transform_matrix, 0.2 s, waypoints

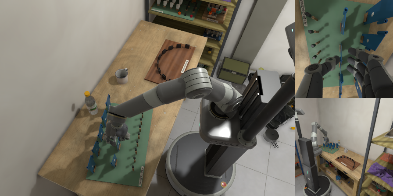R 613 211 149, 13 0 -99, 99 2 13, 21, tips 0 -24 176, 30 21 178, 0 21 178, -30 21 178. Base. Camera 361 697 1338, 9 -55 -83, -99 -15 0
matrix: -0.021 0.992 0.128 0.613 1.000 0.021 0.003 0.211 0.000 0.128 -0.992 0.149; gripper: 0.021; thumb: 0.000 -0.024 0.176; index: 0.030 0.021 0.178; middle: 0.000 0.021 0.178; ring: -0.030 0.021 0.178
base: 0.000 0.000 0.000

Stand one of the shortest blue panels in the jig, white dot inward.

matrix: -0.028 0.991 0.132 0.611 1.000 0.027 0.004 0.212 0.001 0.132 -0.991 0.103; gripper: 0.007; thumb: 0.000 -0.016 0.176; index: 0.030 0.013 0.178; middle: 0.000 0.013 0.178; ring: -0.030 0.013 0.178
base: 0.001 0.000 0.000
